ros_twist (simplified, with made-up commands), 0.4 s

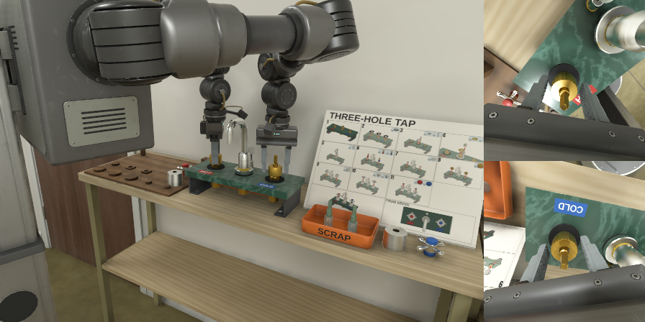R 533 -102 107, 0 0 -100, -69 73 0, 51. L 464 88 105, 0 0 -100, -65 -76 0, 51. Base. Camera -148 -742 434, 62 72 -31, 76 -65 1

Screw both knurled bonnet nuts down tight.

right_twist: {linear: {x: -0.001, y: 0.000, z: -0.002}, angular: {x: 0.00, y: -0.01, z: 1.34}}
right_gripper: {position: 0.051}
left_twist: {linear: {x: 0.000, y: -0.001, z: 0.001}, angular: {x: 0.00, y: 0.00, z: 1.34}}
left_gripper: {position: 0.051}
cmd_vel: {linear: {x: 0.000, y: 0.000}, angular: {z: 0.000}}
